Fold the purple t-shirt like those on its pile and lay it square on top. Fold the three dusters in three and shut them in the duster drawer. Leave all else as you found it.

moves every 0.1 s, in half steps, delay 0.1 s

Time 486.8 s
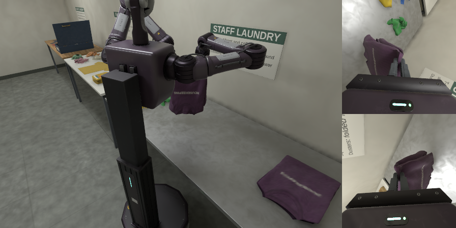C532 R546615566512574566486567427006e586564464 L497615576512575565514434573008e441512550

B499498499
B498493495
B495487489
B493481483
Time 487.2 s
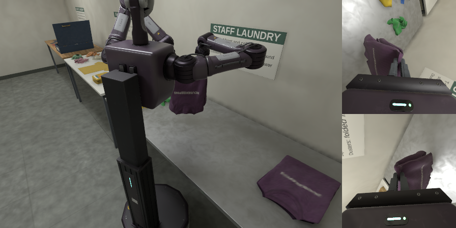C532 R547615565513575565486567427006e586564462 L498615575512575565514434573008e442512549

B491474478
B489468474
B486463470
B484459465
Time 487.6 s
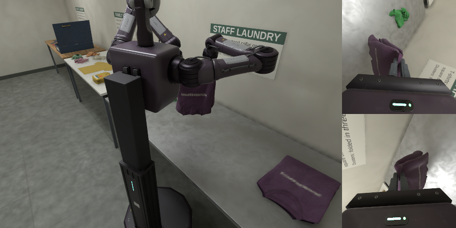C532 R560615550517575565482567428006e593564445 L512615563516575564519434572008e454512541

B483455461
B481451458
B480448456
B479445454
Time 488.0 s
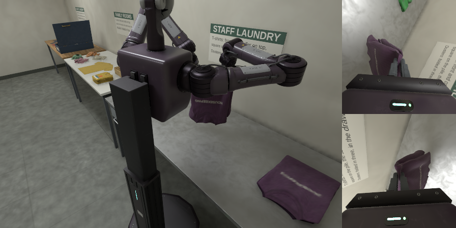C532 R581615520524574562473567430006e602564412 L535615539524575562527434570008e475512523

B478443452
B477442451
B476442450
B476441450
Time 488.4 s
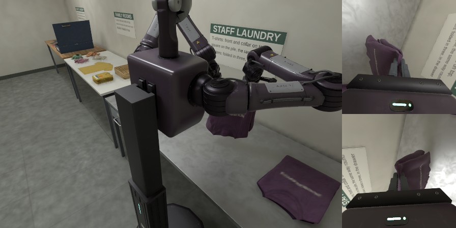C532 R603615478533574558463567435006e607564369 L560615504532575558537434565008e498512498

B477442451
L494498500500502500500 B478443452
B479446453
B480448456
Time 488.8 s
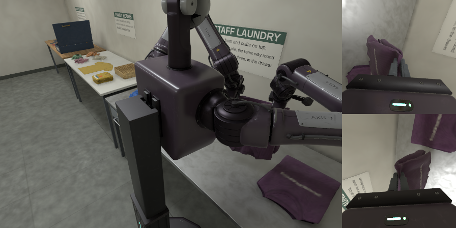C532 R618615433541574553454567442006e606564325 L580615465541575552547433558008e517512469

B481451459
B483455462
B485459465
B487464469
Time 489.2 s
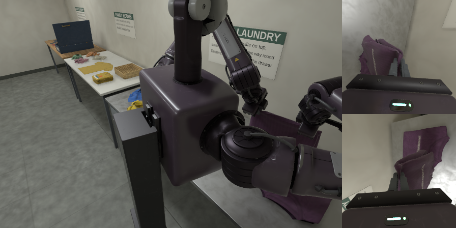C532 R626615393547574547447567448006e600564288 L592615430547575547554434552008e530512442

B488469474
B490475479
B493481484
B496487489
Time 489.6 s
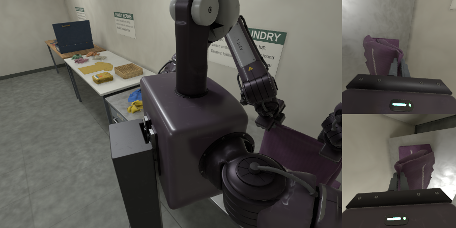C532 R628615367551574543443567453006e594564265 L597615406551575543558434547008e537512424

B498493494
hold
hold
hold
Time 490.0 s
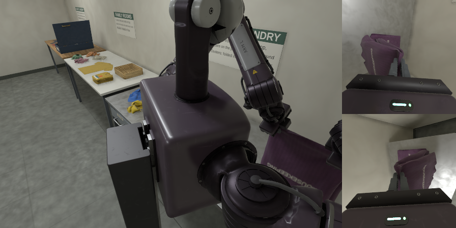C532 R629615361552574542442567454006e592564259 L599615400552575541559434546008e539512419

hold
hold
R497498497 L497498497
hold
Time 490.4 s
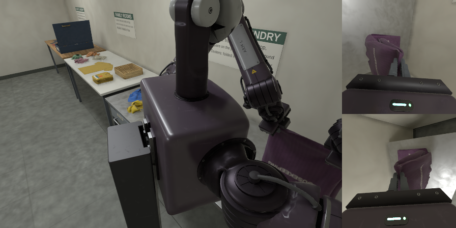C532 R629615361552574542442567454006e592564259 L598615401552575541559434546008e539512419

hold
hold
hold
hold
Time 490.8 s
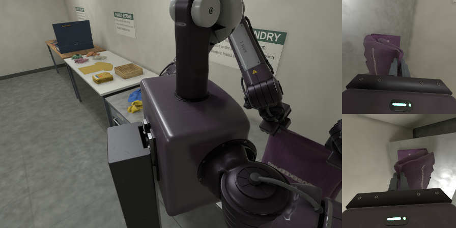C532 R629615361552574542442567454006e592564259 L599615401552575541559434546008e539512419

hold
hold
hold
hold
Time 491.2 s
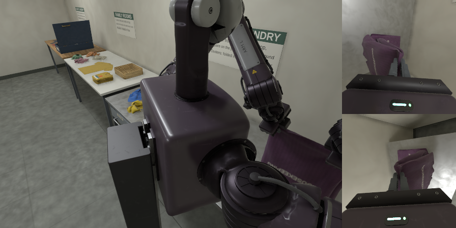C532 R629615361552574542442567454006e592564259 L599615401552575541559434546008e539512419

hold
hold
hold
hold
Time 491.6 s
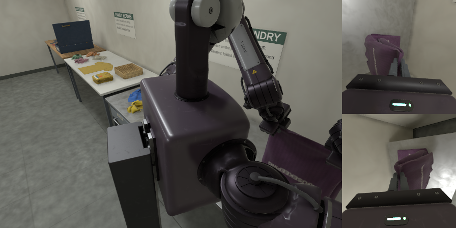C532 R629615361552574542442567454006e592564259 L599615401552575541559434546008e539512419

hold
hold
hold
hold
